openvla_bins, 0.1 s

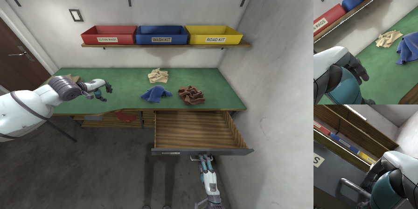R 289 365 681, 0 -44 90, 0 -90 -44, 41, tips 21 27 153, 30 88 155, 6 88 155. L -330 -63 693, 7 46 88, -25 87 -43, 47, tips 22 -25 153, 30 -91 155, 6 -92 155. Base. Head 0 49. Camera 1464, 0 -66 -75

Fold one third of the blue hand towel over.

128 133 120 128 128 128 87 128 128 128 128 128 128 128 128 128 128 128 128 128 128 128 100 128 128 128 128 128 128 128 128 128 128 128 128 128 128
